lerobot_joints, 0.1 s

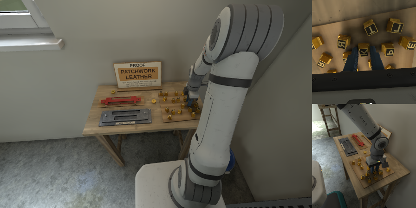R joints 15 22 120 0 39 -100, 490 -120 832, 1 -1 -100, -100 8 -1, 24. Torso joints 391. Camera 1 141 1419, 64 -7 -76, -11 -99 0
{"j1.pos": 15.4, "j2.pos": 21.5, "j3.pos": 119.5, "j4.pos": -0.5, "j5.pos": 38.5, "j6.pos": -100.5, "grip.pos": 22, "t1.pos": 391.4}

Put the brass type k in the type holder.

{"j1.pos": 15.4, "j2.pos": 21.5, "j3.pos": 119.5, "j4.pos": -0.5, "j5.pos": 38.5, "j6.pos": -100.7, "grip.pos": 22, "t1.pos": 391.4}
